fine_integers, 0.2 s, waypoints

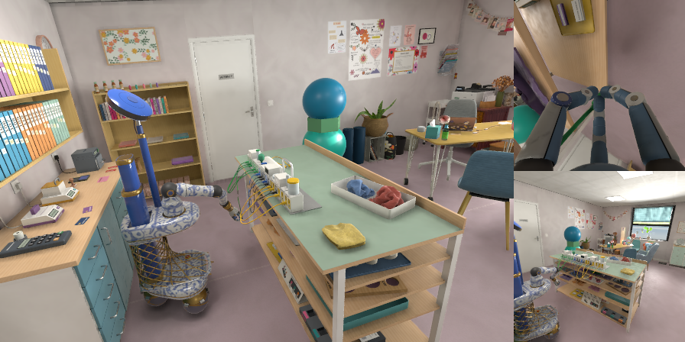R 565 356 380, 52 17 -84, -77 53 -37, 5, tips 0 -11 147, 9 5 146, -9 5 147. Base. Camera 281 -1806 1660, 20 91 -36, 97 -24 -8
56471,35638,37956,-12955,22206,-1637,467,0,-1070,14653,882,524,14642,-887,472,14651,0,0,0

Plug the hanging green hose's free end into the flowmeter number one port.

56447,35650,37894,-12951,22210,-1637,553,0,-1092,14663,885,561,14701,-932,467,14688,-4,18,1
